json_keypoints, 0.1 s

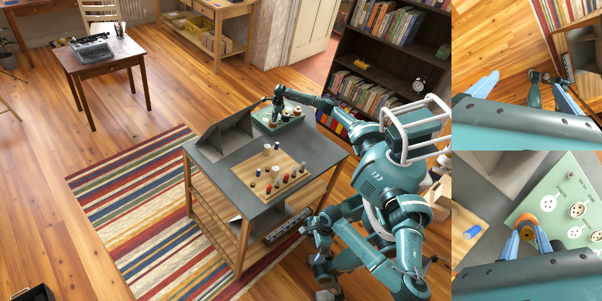R 419 -642 113, 0 0 -100, 8 -100 0, 33. L 367 271 208, 0 0 -100, 0 -100 0, 110. Base. Camera 770 847 1282, -3 -71 -70, -100 -1 5
{"right": {"points": [418.6, -642.2, 233.4, 416.7, -615.5, 113.4, 421.1, -668.5, 113.4]}, "left": {"points": [366.9, 270.1, 327.9, 366.5, 205.7, 207.6, 366.6, 335.7, 208.3]}, "base": [0.0, 0.0, 0.000]}

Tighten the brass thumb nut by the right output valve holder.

{"right": {"points": [419.5, -641.6, 233.4, 407.4, -613.9, 113.5, 432.1, -668.8, 113.4]}, "left": {"points": [367.0, 270.2, 327.7, 366.5, 205.9, 207.4, 366.6, 335.8, 208.1]}, "base": [0.1, -0.1, 0.000]}
